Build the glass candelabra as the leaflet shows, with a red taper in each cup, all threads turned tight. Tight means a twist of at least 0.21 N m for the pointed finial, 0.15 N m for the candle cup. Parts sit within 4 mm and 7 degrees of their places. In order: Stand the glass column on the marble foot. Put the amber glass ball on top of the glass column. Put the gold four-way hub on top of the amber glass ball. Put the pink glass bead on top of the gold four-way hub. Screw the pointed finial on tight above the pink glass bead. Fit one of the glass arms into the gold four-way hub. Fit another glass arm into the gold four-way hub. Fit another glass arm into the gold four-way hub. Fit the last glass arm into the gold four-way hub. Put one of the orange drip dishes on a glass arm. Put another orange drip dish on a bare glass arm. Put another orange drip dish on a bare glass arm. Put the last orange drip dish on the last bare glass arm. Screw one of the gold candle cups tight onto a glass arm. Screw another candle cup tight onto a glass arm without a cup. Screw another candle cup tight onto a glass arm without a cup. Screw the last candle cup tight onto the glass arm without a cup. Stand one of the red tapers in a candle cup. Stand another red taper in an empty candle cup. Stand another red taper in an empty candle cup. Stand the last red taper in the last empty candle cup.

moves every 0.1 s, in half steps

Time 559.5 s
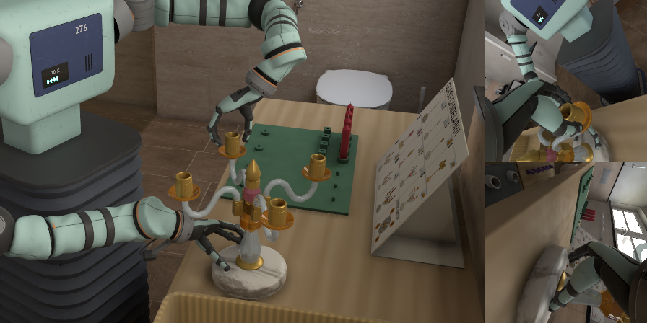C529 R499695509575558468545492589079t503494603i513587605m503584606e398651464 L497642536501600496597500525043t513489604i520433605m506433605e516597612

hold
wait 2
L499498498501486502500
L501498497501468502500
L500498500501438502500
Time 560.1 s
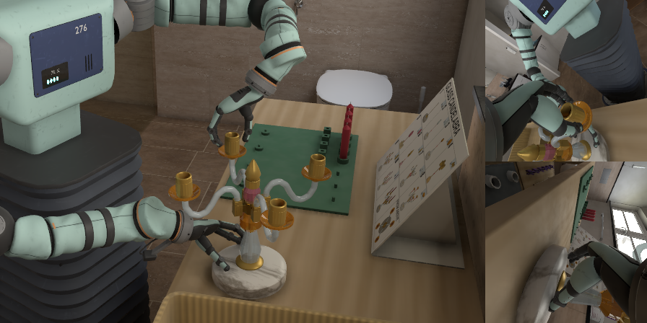C529 R499695509575558468545492589079t503494603i513587605m503584606e398651464 L497642535501600497593501536044t513489604i520433605m506433605e515597614

L500498500499408503500
L500498500499396503500e487472567
L500498500497396504500
L499498498497398504500
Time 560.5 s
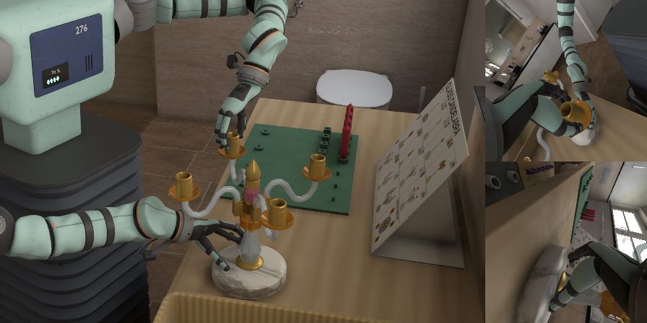C529 R499695509575558468545492589079t503494603i513587605m503584606e398651463 L498642535501600498544502590044t513489604i520433605m506433605e513592628

L497498499500398504500
L496498497500398504500
L498496496496396502500
L501496497498394501500
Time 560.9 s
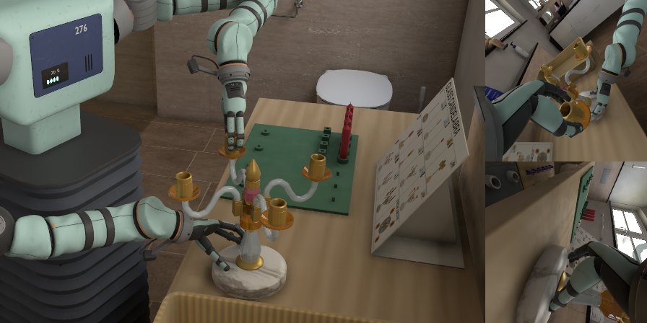C529 R499695509575558468545492589079t503494603i513587605m503584606e398651464 L497643535499600498468502595044t513489604i520433605m506433605e513588628

L501496497498392501500t500497500i500502500m500502500
L501498497498392501500t500494500i500505500m500505500
L501496497500396500500i500505500
L501496497502412499500t500495500i500505500m500505500
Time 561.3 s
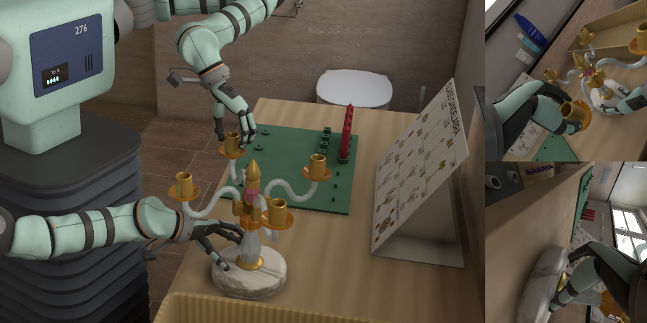C529 R499695509575558468545492589079t503494603i513587605m503584606e398651464 L497643535499600496410501543036t513485605i520437605m506437605e515585609

L501496497502434499500t500496500i500506500m500504500
L500496500502462499500t500496500i500506500m500504500
Lt500496500i500506500m500504500
Lt500496500i500506500m500504500
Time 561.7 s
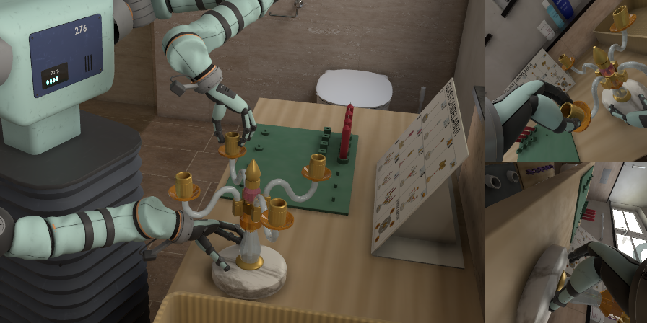C529 R499695509575558468545492589079t503494603i513587605m503584606e398651464 L497642535500600496401500512026t513481605i520443606m506441605e514579599

L500498500502502499500t500501500i500501500m500504501
L500498500t500496499i499503499m500501500
L500498500500504500500t501489497i499506498m500503498
L500498500500518500500t501482495i499509497m500505497
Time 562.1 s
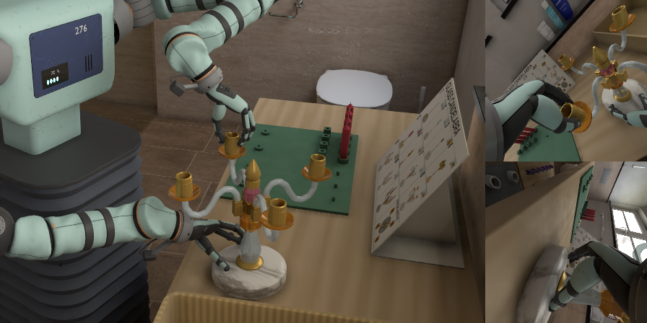C529 R499695509575558468545492589079t503494603i513587605m503584606e398651464 L498642535500600497401501514025t513481604i520444606m506443605e514579599

L500498500499536498500t501481495i499509497m499507497
L500498500499556498500i498509497
L498498501501570497500m500508497
L499498503501578497500
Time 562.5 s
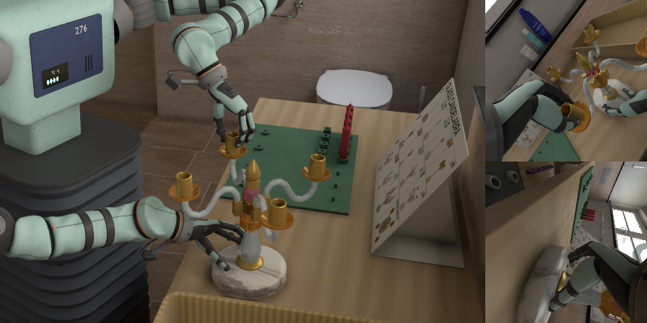C529 R499695509574558468545492589079t503494603i513587605m503584606e398651464 L497642535500600497414502551022t513479604i520445605m505443605e515586611

L499498503499580498500
L500498500499580498500
L500498500499580498500
L501498502499580498500
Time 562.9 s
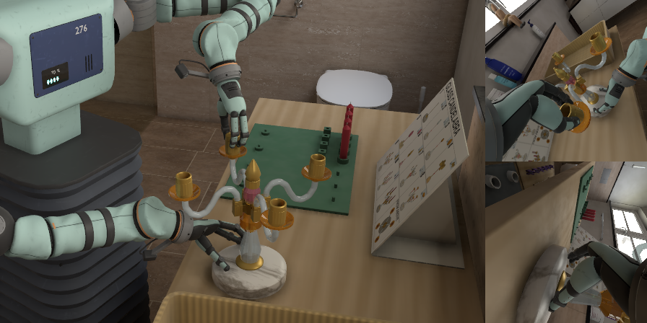C529 R499695509574558468545492589079t503494603i513587605m503584606e398651463 L497642535501600498458502591022t513479604i520445605m505443605e513590626

L500498500499580498500
L500496500499580498500
L500496500499580498500
L500498500500578500500
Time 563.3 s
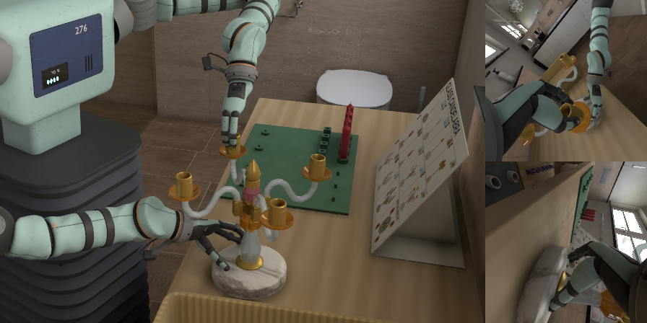C529 R499695509574558468545492589079t503494603i513587605m503584606e398651464 L497642535501600497518502598022t513479604i520445605m505443605e512589630

L500498500500578500500
L500498500499580498500
L500496500499580498500
L499498498502580499500
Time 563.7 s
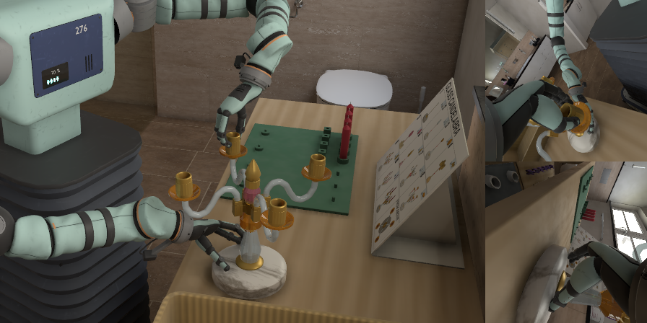C529 R499695509574558468545492589079t503494603i513587605m503584606e398651464 L497642536501600496570502571022t513479604i520445605m505443605e514594624

L499498498502578499500
L499496498501566497500
L499498498501550497500t499486496i499507498m500506498
L499498498502528499500t500495499i500503499m500502499
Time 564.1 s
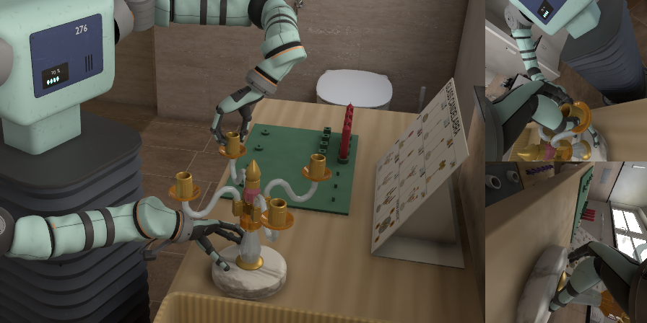C529 R499695509574558468545492589079t503494603i513587605m503584606e398651464 L497642536500600496596501529022t513479604i520445605m505443605e516597613

L500498500t500501500i500499500m500499500
L500498500500502500500t500501500m500499500
Lt500502500i499498500m500498500
Lt500502500i500498500m500498500
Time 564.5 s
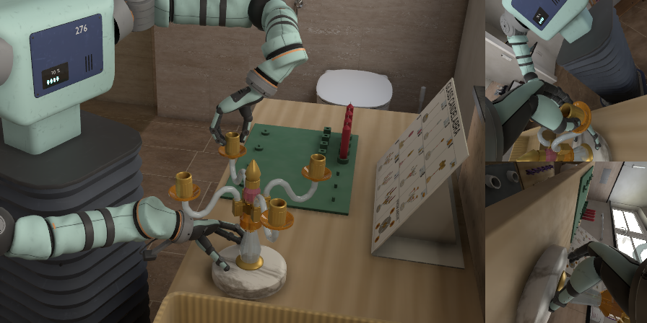C529 R499695509575558468545492589079t503494603i513587605m503584606e398651464 L497642536500600496597501524026t513481604i520443605m505441605e516597612

Lt500505500i500494500m500495500
Lt500508500i500490500m500493500
Lt500506500i500492500m500494500
hold
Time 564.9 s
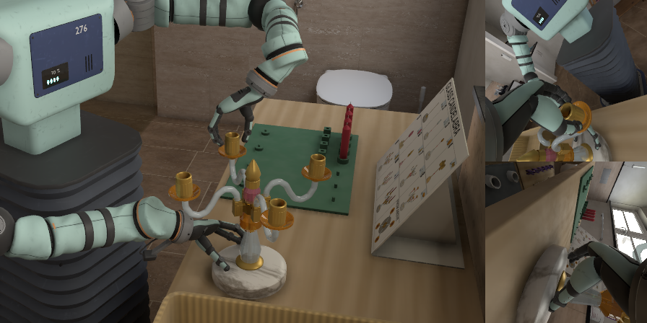C529 R499695509574558468545492589079t503494603i513587605m503584606e398651464 L497642536500600496597501525041t513487604i520434605m506434605e516597612

hold
Lm500499500
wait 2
Lt499500500
L500498500500496500500
L499498498500484500500
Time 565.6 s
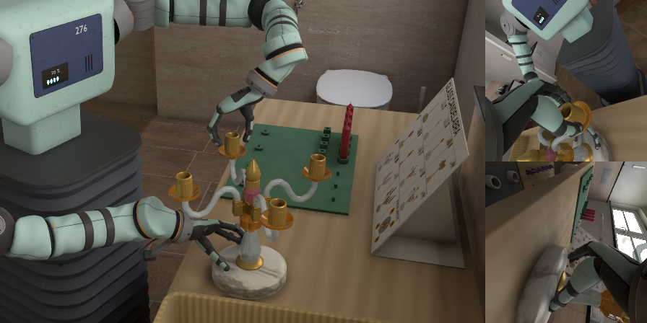C529 R499695509575558468545492589079t503494603i513587605m503584606e398651464 L497642536500600497597501526043t513489604i520433605m506433605e516597612

L497498499501466502500
L498500501501436502500e494488550
L500500500499408503500
L500498500499396503500
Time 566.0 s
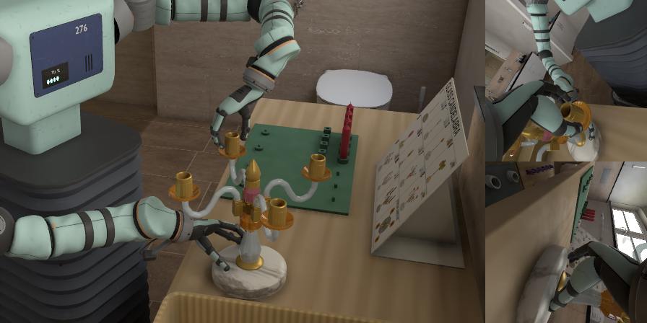C529 R499695509574558468545492589079t503494603i513587605m503584606e398651464 L497643535501600498575501567043t512489604i520433605m506433605e514595622

L500498500499396503500
L499496498497398504500
L498496496497398504500
L496498497499400503500
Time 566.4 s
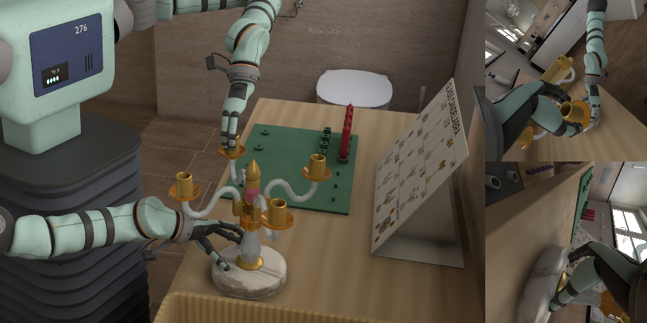C529 R499695509575558468545492589079t503494603i513587605m503584606e398651464 L497643536500600498505502600043t512489604i520433605m506433605e512587630

L499498498499400503500
L501496497498396501500
L503496496498394501500t500498500i500502500m500502500
L502496495498394501500t500495500i500505500m500505500
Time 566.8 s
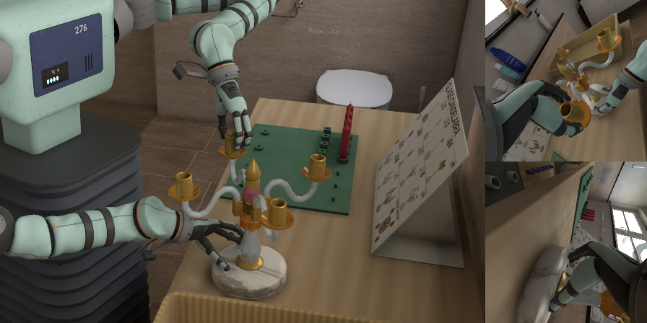C529 R499695509575558468545492589079t503494603i513587605m503584606e398651464 L497643535499600497434501575043t512488604i520433605m506433605e514587621

L501496497500396500500
L499496498502412499500t500495500i500505500m500505500
L499496498502434499500t500496500i500505500m500505500
L502496499502462499500t500496500i500505500
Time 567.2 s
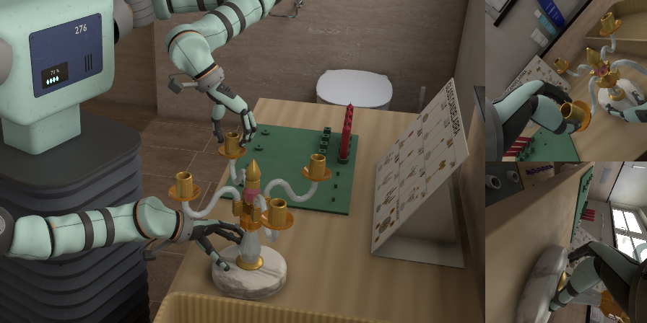C529 R499695509575558468545492589079t503494603i513587605m503584606e398651464 L497643535499600496402500519031t512483604i520439605m506439605e514580601

Lt500496500i500505500m500505500
L501498502t500496500i500505500m500505500
Lt500501500i500505500
L500498500502502499500t500497500i500501500m500501500
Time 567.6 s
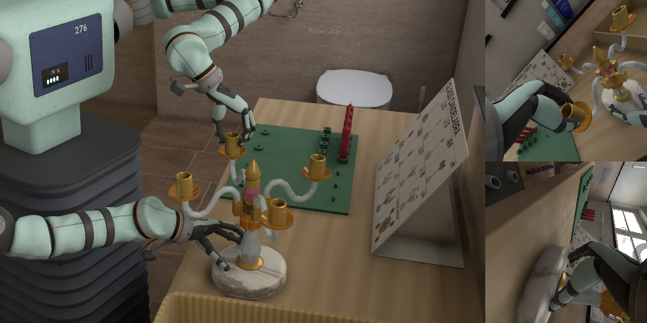C529 R499695509574558468545492589079t503494603i513587605m503584606e398651464 L498642535500600496401501513025t513481605i520444606m506443606e514578599

L500498500502504499500t501490498i499503499m500503499
L498498501500518500500t501482495i499506498m499506497
L498498501500536500500t501481495i499508498m499508497
L500500500499554498500t501482495i499510498m499510497
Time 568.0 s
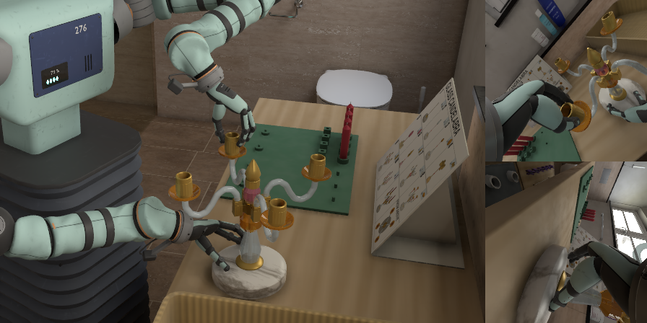C529 R499695509574558468545492589079t503494603i513587605m503584606e398651464 L497642535500600497404501527023t513479604i520444605m505443605e515581603

L501500502499570498500i498510497
L499498503501578497500m500509497
L498498501501580497500t500482495
L498498501499582498500e487508576
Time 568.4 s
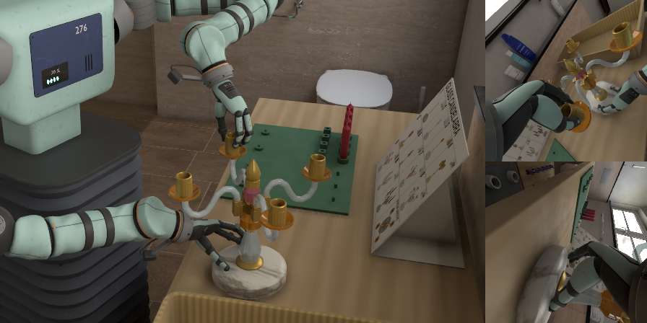C529 R499695509574558468545492589079t503494603i513587605m503584606e398651464 L497642535500600498433502574022t514479604i520445605m505444605e515588620

L499498503497580499500
L501498502499580498500
R498510496 L500498500499580498500
L500498500499580498500
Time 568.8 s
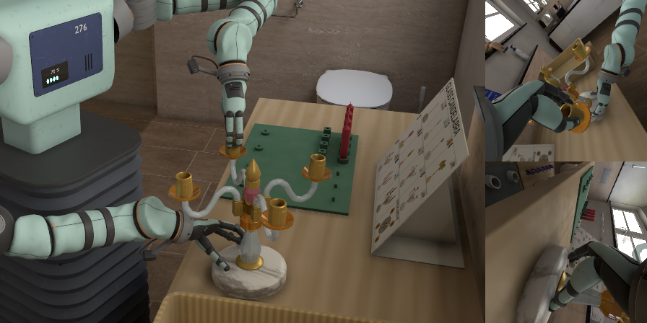C529 R499695509574558468545492589079t503494603i513587605m503584606e398651464 L497643535501600498488502599022t513479604i520445605m505444605e512588630

L501498502500580500500
L500498500500578500500
L500498500499578498500t499483495
L500498500499580498500
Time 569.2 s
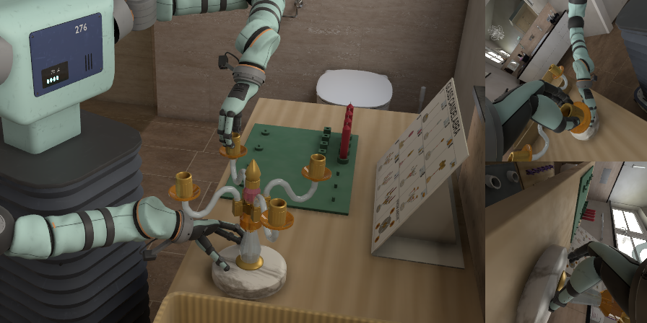C529 R499695509574558468545492589079t503494603i513587605m503584606e398651464 L497642536501600497546502589022t513479604i520445605m505443605e513590628

L499498498500580500500
L499498498502580499500
L499498498501578497500
L499498498501566497500
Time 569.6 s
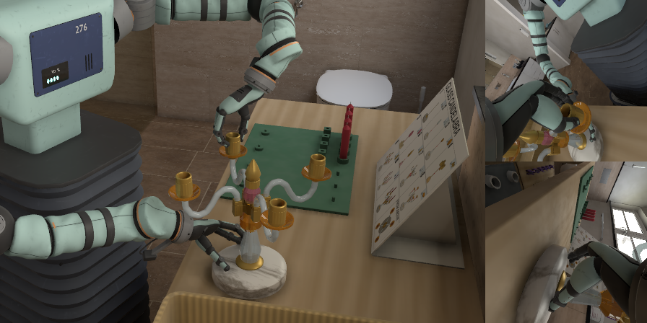C529 R499695509574558468545492589079t503494603i513587605m503584606e398651464 L497642536500600496588501547022t512479604i520445605m505443605e515595618

L499498498502550499500t500486496i499507498m500508497
L499498498502528499500t500495499i500503499m500503499
L499498498502510499500t500501500i500499500m500499500
Lt500501500i500499500
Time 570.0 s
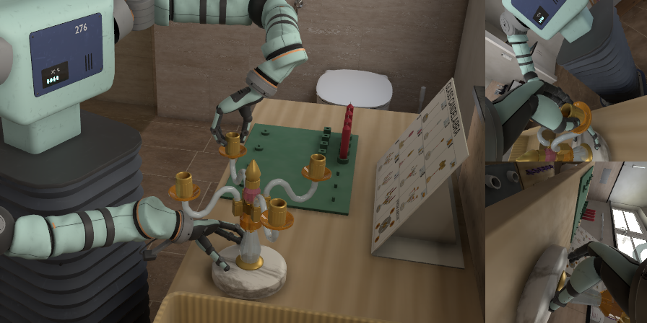C529 R499695509574558468545492589079t503494603i513587605m503584606e398651464 L497642536500600497597501525024t513480605i520444605m505443606e516596612

L500498500t500501500i500498500m500498500
Lt500502500i500498500m500498500
Lt499505500i500494500m500495500
Lt500508500i500490500m500491500
Lt500506500i500492500
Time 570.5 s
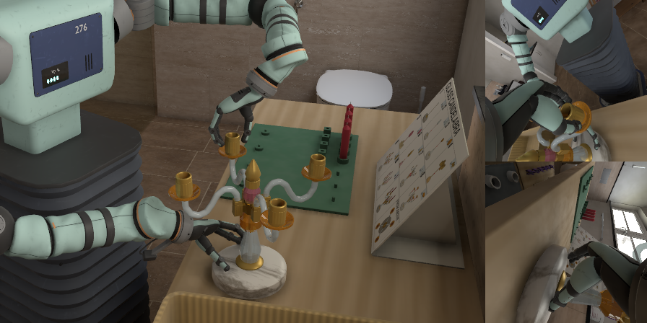C529 R499695509574558468545492589079t503494603i513587605m503584606e398651464 L497642536500600497597501525039t512487605i520435605m505435606e516595611

hold
Lm501499500
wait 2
L500498500500498500500
L499498498498488501500
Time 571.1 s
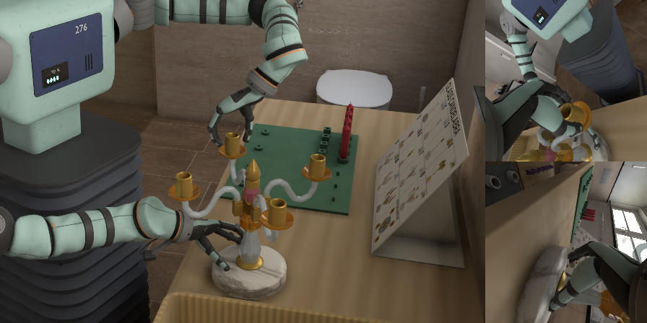C529 R499695509574558468545492589079t503494603i513587605m503584606e398651464 L497642536500600497597501525043t513489605i520433605m506433606e516595612

L499500498498470501500
L500498500499438503500
L498498501499408503500
L498498501499396503500
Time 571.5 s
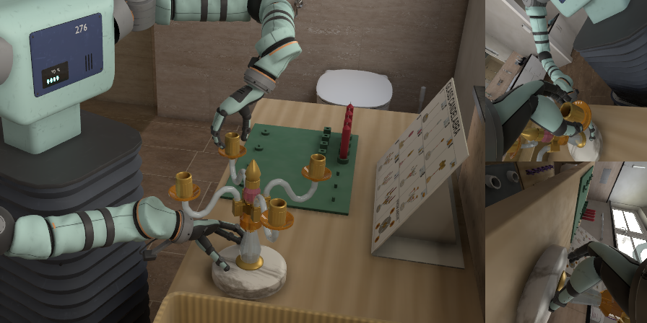C529 R499695509574558468545492589079t503494603i513587605m503584606e398651464 L497643536501600497576501565043t513489605i520433605m506433606e514594622

L499498498498396505500
L499498498498398505500
L499498498499402503500
L496498497499404503500
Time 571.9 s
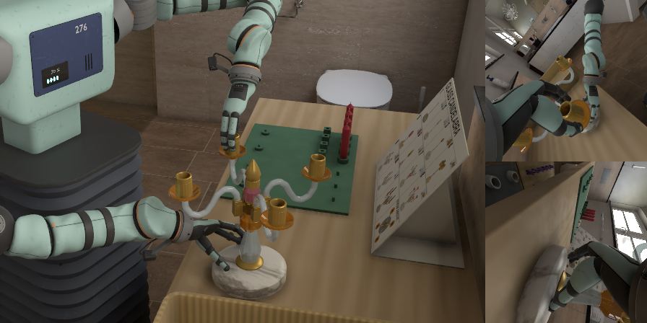C529 R499695509574558468545492589079t503494603i513587605m503584606e398651464 L497643536500600498510502600043t513489605i520433605m506433606e512587631

L498496496499400503500
L500496496497396504500
L501496497499394503500t500498500i500501500m500502500e516492431
L501496497501394502500t500494500i500505500m500506500
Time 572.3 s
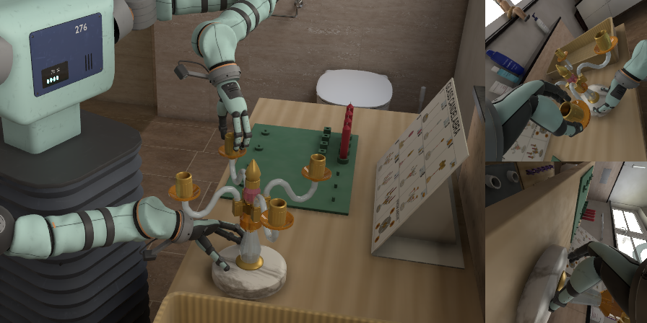C529 R499695509574558468545492589079t503494603i513587605m503584606e398651464 L497643536498600497437501578043t513489605i520433605m506433606e514587622

L501496497500394500500
L501496497500408500500t500495500i500505500m500506500
L501496497502428499500t500496500i500506500m500506500
L500496500502456499500t500496500i500505500m500506500
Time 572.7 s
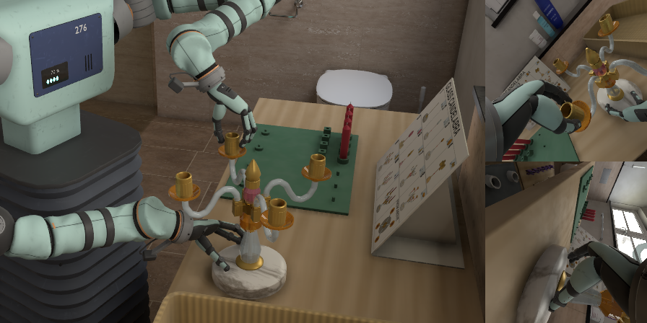C529 R499695509574558468545492589079t503494603i513587605m503584606e398651464 L497643535499600495402500521030t513483605i520439605m506441606e514580602

Lt500496500i500506500m500506500
Lt500498500i500506500m500501500
Lt500500499i500506500
L500498500502502499500t500496499i499501499m499504498
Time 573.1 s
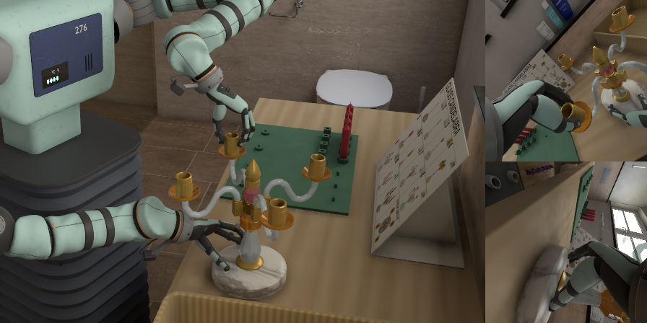C529 R499695509574558468545492589079t503494603i513587605m503584606e398651464 L498643535500600496401500514026t513482605i521445606m506443606e514578599

Lt501489498i499503499m499507498
L500498500500514500500t501482496i499506498m499509497
L500498500500532500500t501482496i499508498
L498498501499552498500m500509497
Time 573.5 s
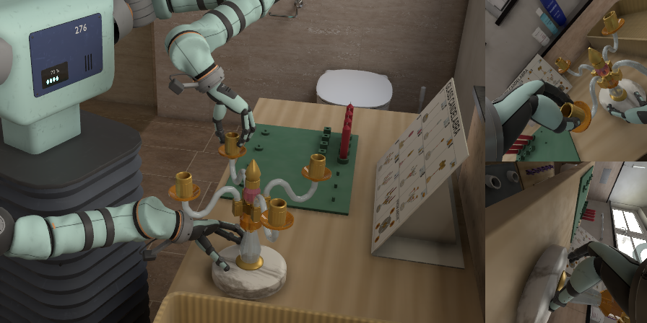C529 R499695509574558468545492589078t503494603i513587605m503584606e398651464 L498643535500600496403501526023t513480605i520445605m505444606e515580603

L498498501499568498500t500482495i499509497m500510496
L498498501501576497500
L498498501500580496500
L498498501498580496500
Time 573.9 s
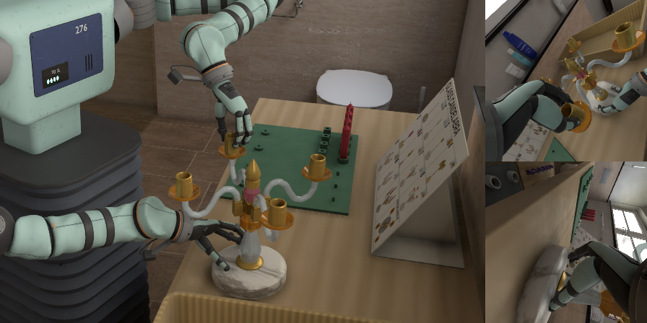C529 R499695509574558468545492589079t503494603i513587605m503584606e398651464 L497643535500600497431502573022t513480605i521445605m505444606e515588619

L499498503499580498500
L501498502499580498500e486492548
L500496500497580499500
L498496501497580499500
